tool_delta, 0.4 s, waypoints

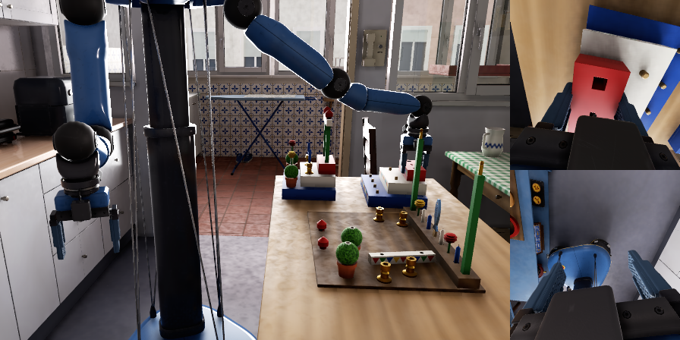R -340 377 751, 0 100 0, -96 0 -27, 94. L 557 388 1371, 0 100 1, -99 0 14, 60. Base. Camera 495, 0 27 96, 100 0 0

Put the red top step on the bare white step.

R500500500 L500500501500500500514 B500500500
